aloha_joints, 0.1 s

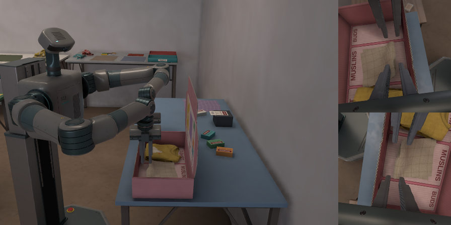R joints 95 34 -91 111 -83 84 -31, 549 -96 103, -1 12 -99, 95 32 3, 22. L joints 98 35 -97 126 -99 57 23, 518 8 106, 18 -45 -87, -95 -32 -3, 22. Torso joints 608. Base. Camera 942 -1189 752, -25 91 -34, 96 27 3
[1.702, 0.612, -1.698, 2.200, -1.735, 1.003, 0.399, 0.17, 1.660, 0.587, -1.582, 1.943, -1.455, 1.460, -0.540, 0.17, 0.608, 0.000, 0.000, 0.000]

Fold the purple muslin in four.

[1.734, 0.613, -1.679, 2.193, -1.699, 1.024, 0.385, 0.17, 1.686, 0.587, -1.563, 1.943, -1.441, 1.473, -0.538, 0.17, 0.608, 0.000, 0.000, 0.000]
